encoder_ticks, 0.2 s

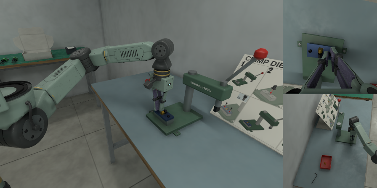R joints -32 103 77 103 74 99 116, 673 -173 66, 0 0 -100, 17 99 0, 7. Torso joints 536. Base. Camera 211 -467 416, 67 58 -47, 65 -76 -1
1683,3218,2922,3219,2894,3180,3370,7,536,0,0,2048

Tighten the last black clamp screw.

1684,3215,2922,3217,2896,3182,3393,0,536,0,0,2048
